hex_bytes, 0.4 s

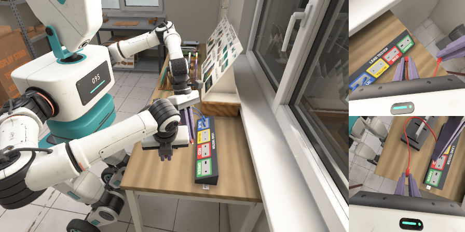R -30 527 463, -2 94 35, 100 -1 9, 11. L 58 531 564, 17 90 -41, -66 -21 -72, 11. Base. Camera 657, 0 61 79, 100 0 0

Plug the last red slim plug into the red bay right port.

77896F70489A8B34B5FF482B65D857A09710519FF5800800800
